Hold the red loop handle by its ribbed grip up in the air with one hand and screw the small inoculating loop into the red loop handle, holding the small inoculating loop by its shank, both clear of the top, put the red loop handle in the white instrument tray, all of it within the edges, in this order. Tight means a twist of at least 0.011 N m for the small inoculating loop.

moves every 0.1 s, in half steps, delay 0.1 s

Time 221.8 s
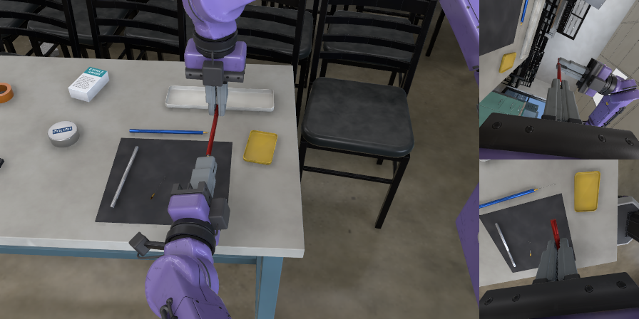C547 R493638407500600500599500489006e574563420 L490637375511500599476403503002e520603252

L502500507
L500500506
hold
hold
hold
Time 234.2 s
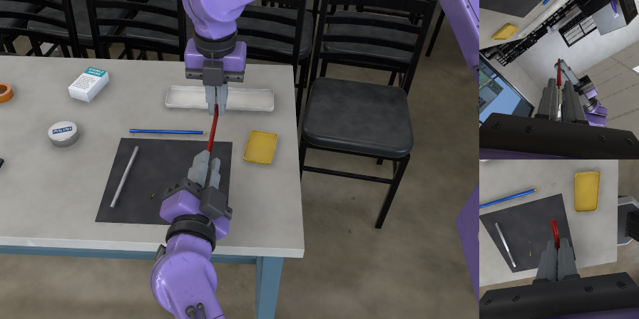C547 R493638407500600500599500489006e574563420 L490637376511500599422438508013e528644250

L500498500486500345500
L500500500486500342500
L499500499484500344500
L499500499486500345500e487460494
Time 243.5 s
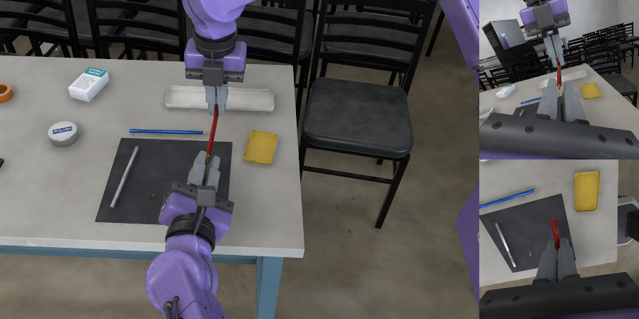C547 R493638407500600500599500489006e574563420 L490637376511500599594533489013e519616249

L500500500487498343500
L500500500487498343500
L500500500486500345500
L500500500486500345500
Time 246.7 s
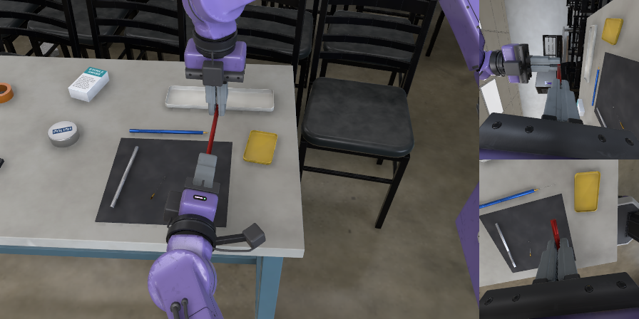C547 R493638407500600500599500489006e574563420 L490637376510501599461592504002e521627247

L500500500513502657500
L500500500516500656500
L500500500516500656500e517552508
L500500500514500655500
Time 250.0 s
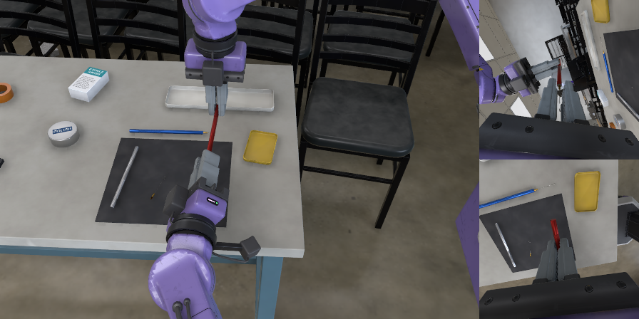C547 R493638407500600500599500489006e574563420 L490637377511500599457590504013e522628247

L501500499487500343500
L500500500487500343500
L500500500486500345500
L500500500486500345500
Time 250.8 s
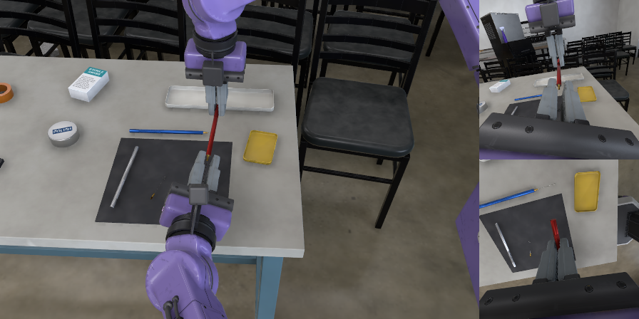C547 R493638407500600500599500489006e574563420 L490637376511500599597522489013e519615249

L500500500486498342500
L500500500486498342500
L500500500487500343500
L500500500487500343500
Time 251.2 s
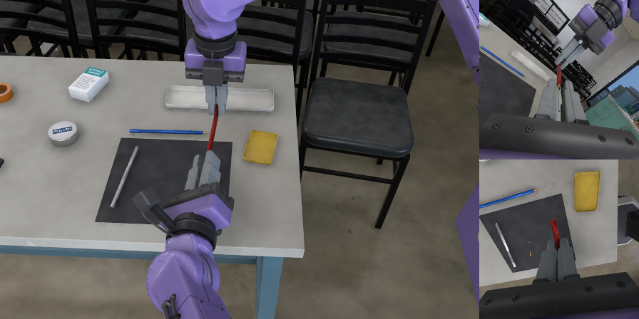C547 R493638407500600500599500489006e574563420 L490637376511500599570429493013e519608251

L500500500486500345500
L500498500486500345500
L501500499487500370500
L501500499493500418500
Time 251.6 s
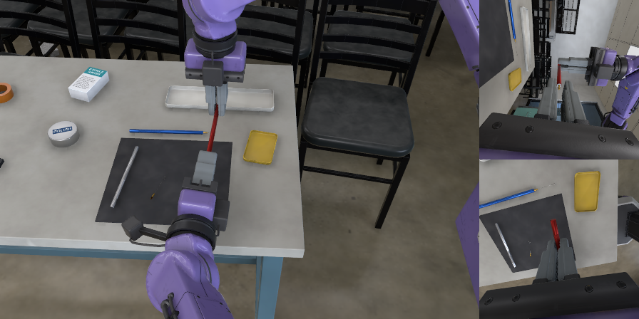C547 R493638407500600500599500489006e574563420 L490637377511500599501400500013e519604253

L500500500496500462487
hold
hold
hold
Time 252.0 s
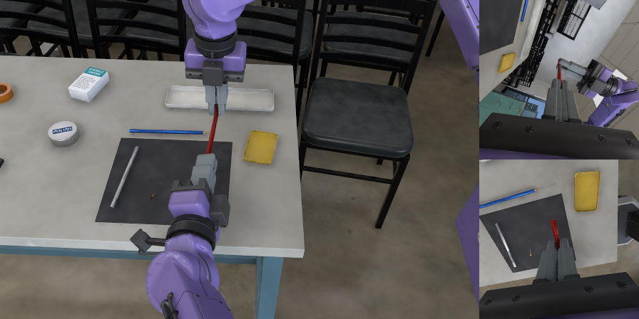C547 R493638407500600500599500489006e574563420 L490637376511500599475403503002e520603254

L500500500503500527500
L500500500506500575500
L500500500509500618500
L500500500514500644500
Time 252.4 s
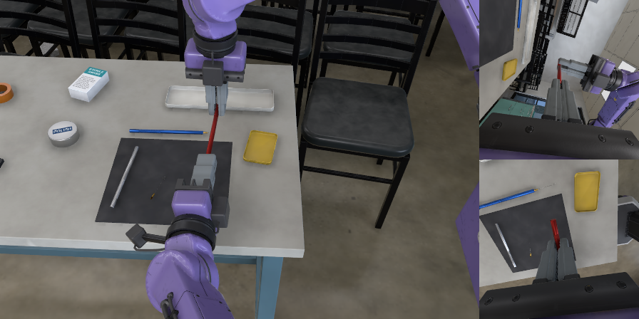C547 R493638407500600500599500489006e574563420 L490637376511501599498400501002e520603254

L500498500514500652500
L500500500514500655500
L500498500514500658500
L500500500514502658500
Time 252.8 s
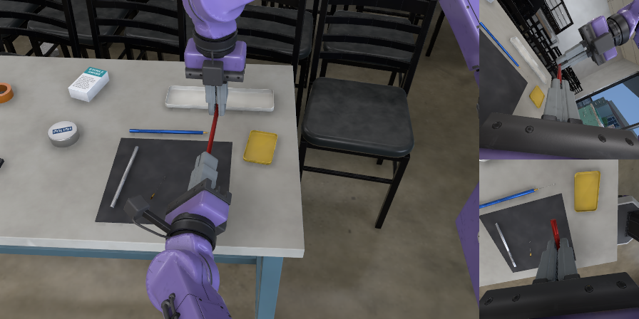C547 R493638407500600499599500489006e574563420 L490637376510501599574433493002e519607251

L500500500516502656500
L500500500516502656500
L500500500516500656500
L500498500513500657500
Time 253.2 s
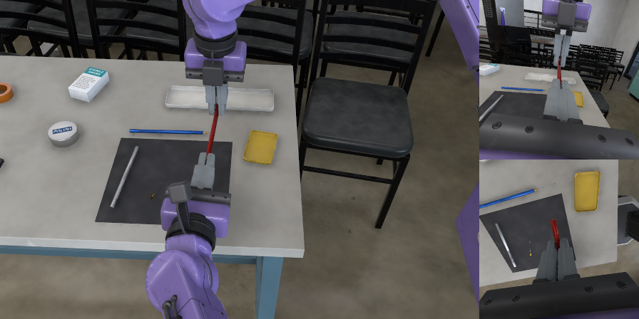C547 R493638407500600499599500489006e574563420 L490637376511500599598517489002e519613250

L500498500513500657500e505544488
L500498500513500657500
L500500500516502656500
L500500500516502656500
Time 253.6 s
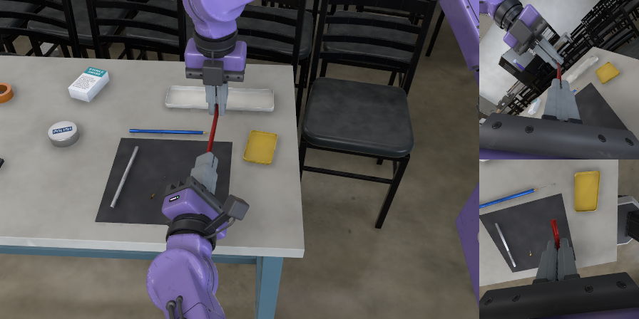C547 R493638407500600499599500489006e574563420 L490637376510501599547588494002e520619248

L500500500514502655500
L500500500513500657500
L501500501513500657500
L501500501516500656500
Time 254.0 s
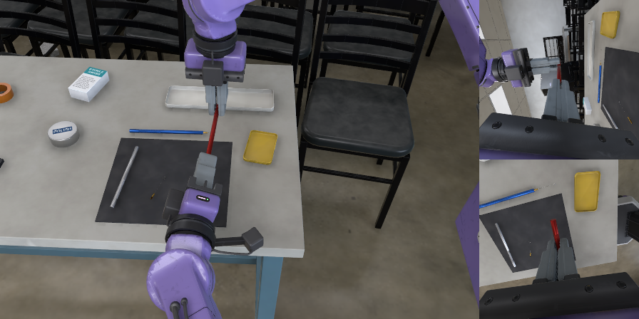C547 R493638407500600499599500489006e574563420 L490637376511501599461592504002e521626247

L500500500514500655500
L500500500514500655500
L500500500513500657500
L500500500513500657500
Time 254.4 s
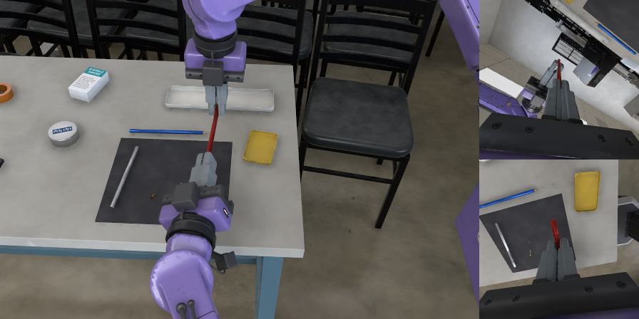C547 R493638407500600500599500489006e574563420 L490637376511500599404527510002e523633248

L500500500514500658500
L500500500516500656500e522552514
L500500500514500655500
L500500500514500655500
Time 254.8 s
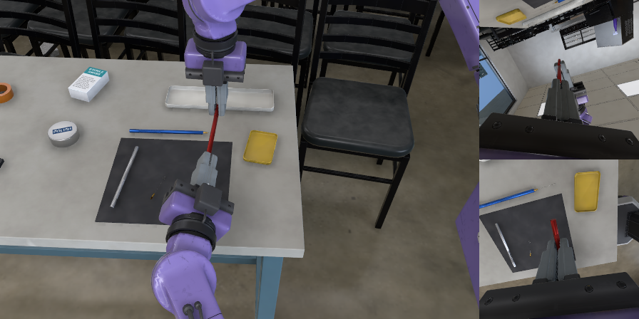C547 R493638407500600500599500489006e574563420 L490637376511500599427432508002e527643250

L500500500511500628500
L500500500507500582500
hold
hold
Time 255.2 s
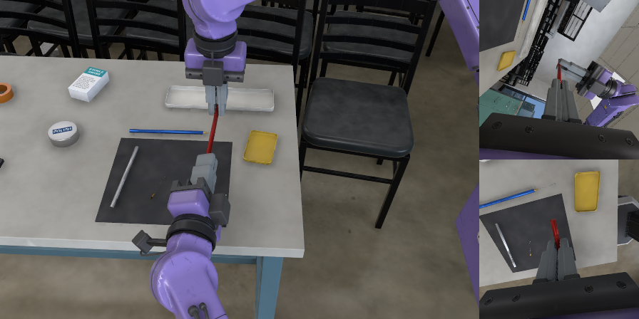C547 R493638407500600500599500489006e574563420 L490637377511501599473404503002e529646251

hold
hold
L500500500500500500511
hold
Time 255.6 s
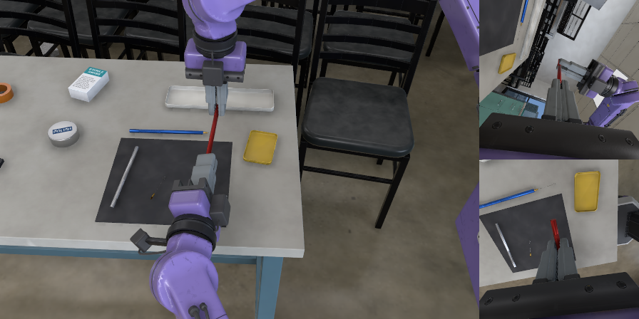C547 R493638407500600500599500489006e574563420 L490637377511500599476403503003e529647251

hold
hold
L500498500500500492500
L500498500496500451500e497492497
L500498500492500404500
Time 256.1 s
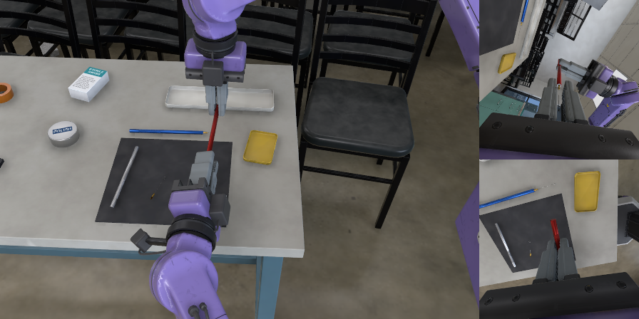C547 R493638407500600500599500489006e574563420 L490637377511500599473404503013e529647252

L501500499488500366500
L501500499487500349500
L500500500486500345500
L499500499486500345500
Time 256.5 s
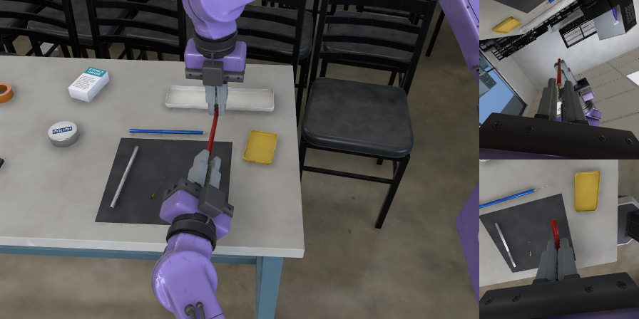C547 R493638407500600500599500489006e574563420 L490637377511500599411456510013e526640249

L500500500486500345500
L499500499484500344500
L500500500486500342500
L499500499486500342500e488460495
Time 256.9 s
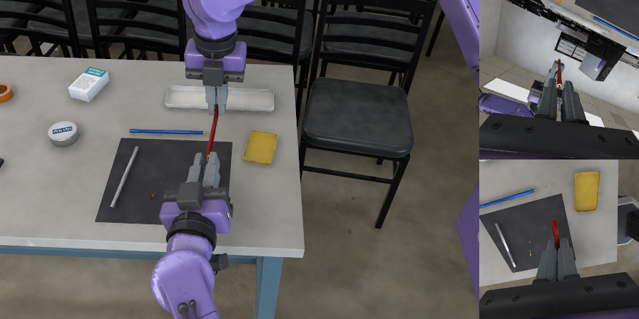C547 R493638407500600500599500489006e574563420 L490637377511500599406533510013e524634248

L500500500487500343500
L501500499486500345500
L500498500486500345500
L500500500486500345500
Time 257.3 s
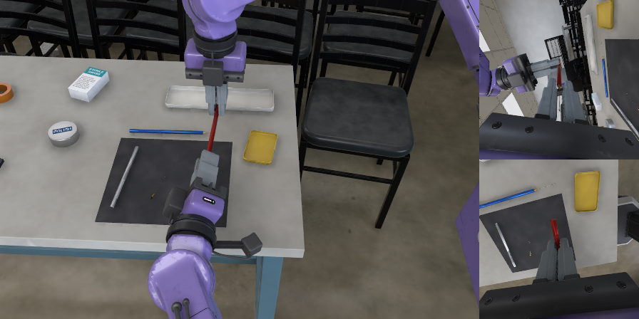C547 R493638407500600500599500489006e574563420 L490637377511500599467594503013e522628247

L500500500486500345500
L500500500486500345500
L500498500487500343500
L500500500486498342500
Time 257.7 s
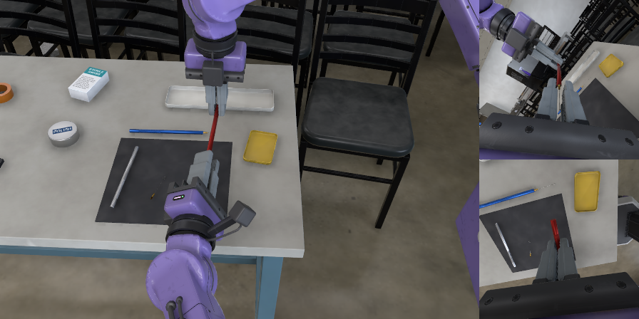C547 R493638407500600500599500489006e574563420 L490637377511500599553585494013e520620248

L500500500486498342500
L501500499486500345500
L501500499486500345500
L500500500486500345500
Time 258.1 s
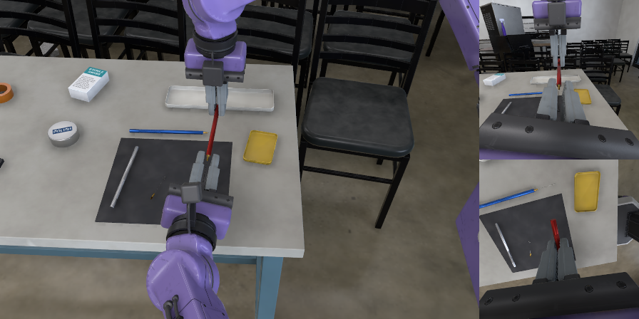C547 R493638407500600500599500489006e574563420 L490637377511500599599511489013e519614249

L500498500486500345500
L500500500487498343500
L499500499487498343500
L500500500486500342500
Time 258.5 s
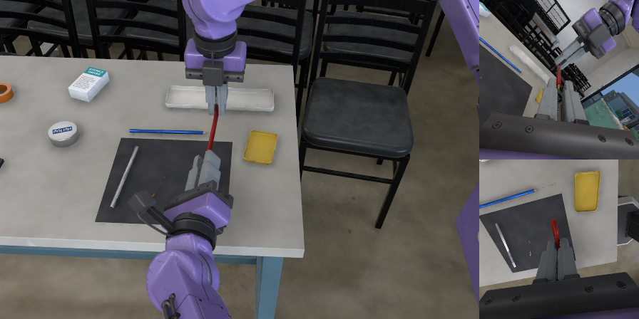C547 R493638407500600500599500489006e574563420 L490637377510500599562422494013e519607252

L500498500486500345500
L500498500488500352500
L500500500490500394500
L500500500494500441487
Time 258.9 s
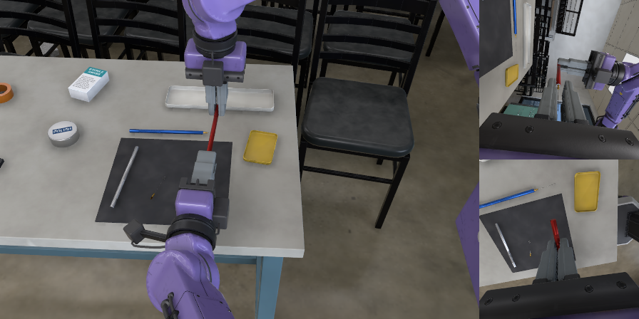C547 R493638407500600500599500489006e574563420 L490637377510500599491400501013e520603254

L500500500
hold
hold
L500500500500500508500
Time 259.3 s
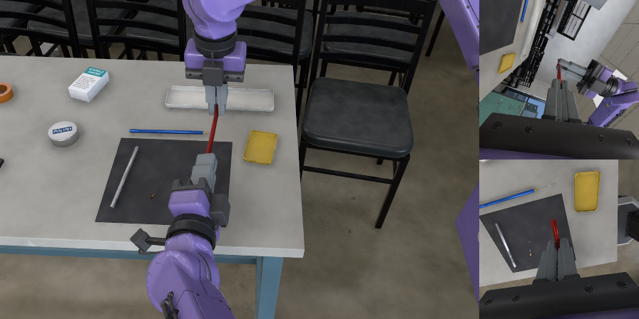C547 R493638407500600500599500489006e574563420 L490637377511500599475403503002e520602254

L500500500504500549500
L500500500510500597500
L500500500512500634500
L500500500514500649500
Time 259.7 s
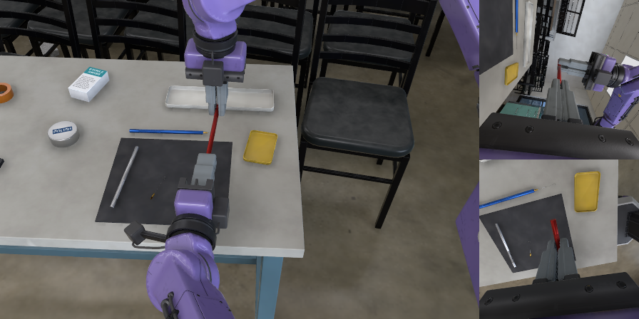C547 R493638407500600500599500489006e574563420 L490637377511500599507400500002e520603254

L501500499514500655500
L501500499513500657500
L501500499514500658500
L500500500513502657500
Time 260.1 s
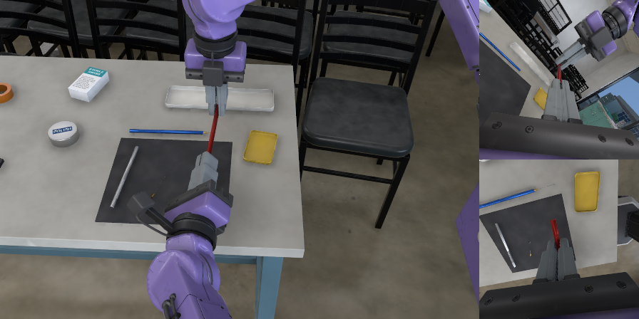C547 R493638407500600500599500489006e574563420 L490637377510501599581442492002e519608251

L500500500513502657500
L500500500513500657500
L500500500516500656500
L500500500516502656500e505546488
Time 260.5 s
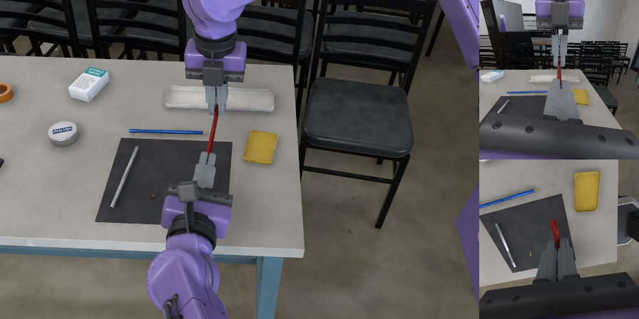C547 R493638407500600500599500489006e574563420 L490637377510501599595528490002e519613250

L500498500513502657500
L500498500513500657500
L500498500513500657500
L500500500516502656500
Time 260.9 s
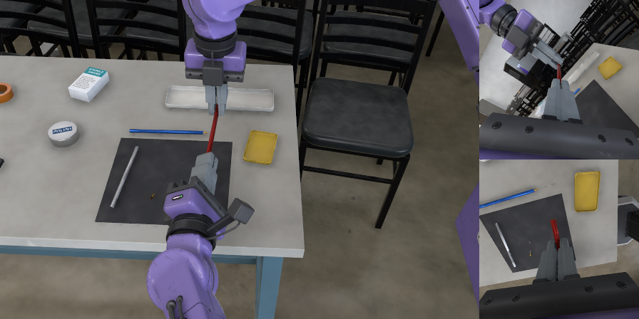C547 R493638407500600499599500489006e574563420 L490637377510501599537593495002e520620248

L500500500514502655500
L500500500514500655500
L500500500513500657500
L500500500514500658500
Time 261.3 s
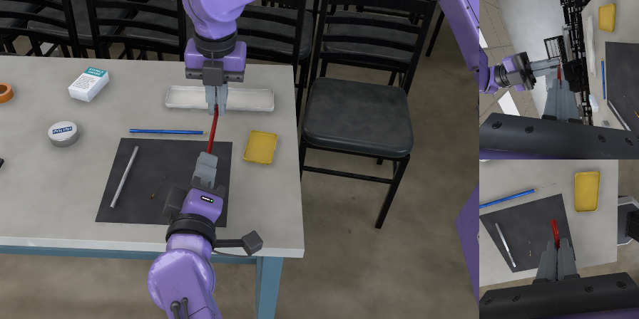C547 R493638407500600500599500489006e574563420 L490637377511500599452587505002e521626247

L500500500514500658500
L500500500514500655500e517550505
L500500500514500655500
L500500500514500655500
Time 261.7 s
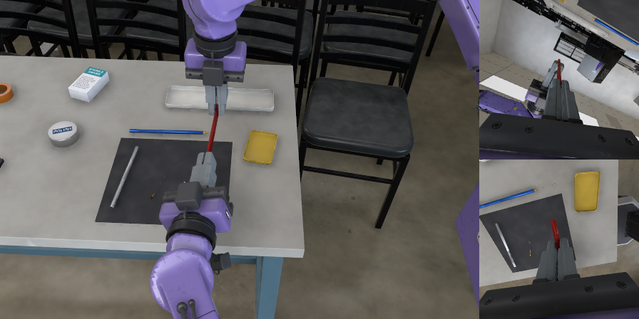C547 R493638407500600500599500489006e574563420 L490637377511500599402516511002e523634248

L500500500513500657500
L500500500513500657500
L500500500514500655500
L500500500515500648500e525548520
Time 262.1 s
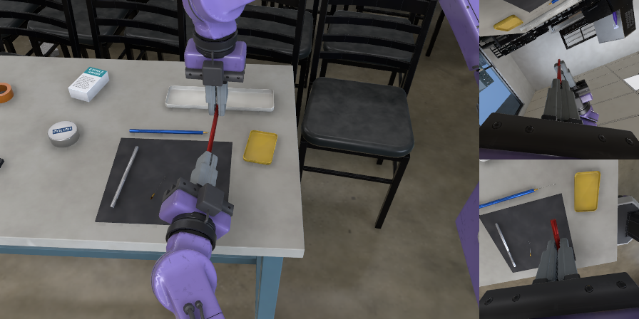C547 R493638407500600499599500489006e574563420 L490637377511501599427433509002e526641249

L500500500510500606500
L500500500506500559500
hold
hold
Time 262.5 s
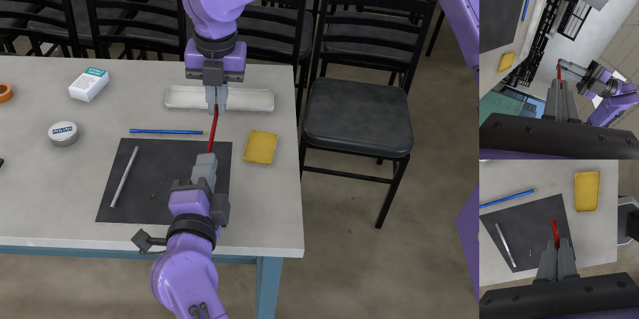C547 R493638407500600500599500489006e574563420 L490637377511500599475403503002e529647252

hold
hold
L500500500500500500511
hold
hold
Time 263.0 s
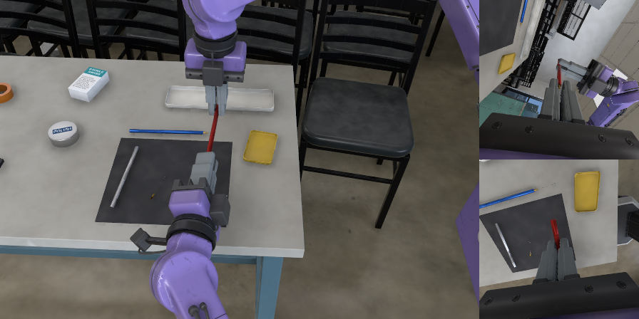C547 R493638407500600500599500489006e574563420 L490637377511500599476403503013e529647252

hold
L501500499497500473500
L501498499494500425500
L500498500489500380500
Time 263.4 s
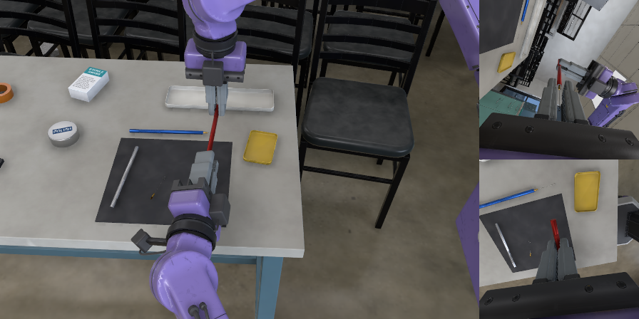C547 R493638407500600500599500489006e574563420 L490637377511500599469405504013e529647252

L500498500486500356500e481462485
L499500499486500348500
L499502499486500345500
L500500500486500342500
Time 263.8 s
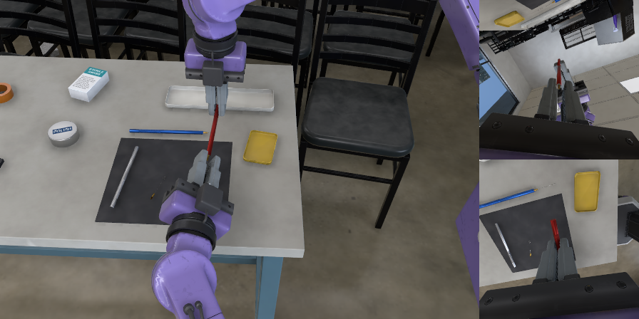C547 R493638407500600500599500489006e574563420 L490637377511500599411456510013e526641249

L500500500486500342500
L500500500484500344500
L501500499486500345500
L500500500486500345500
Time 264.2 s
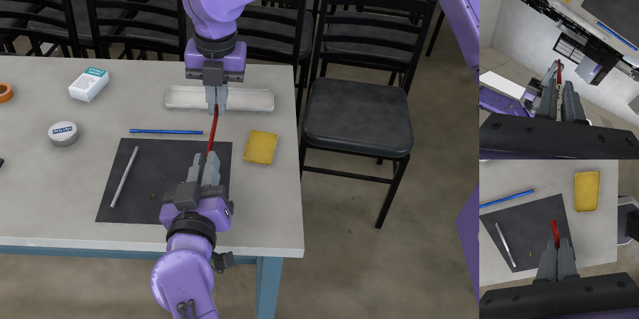C547 R493638407500600500599500489006e574563420 L490637377511500599410543510013e523633248

L501500499486500345500
L499500499486500345500
L499500499487498343500
L500500500487498343500
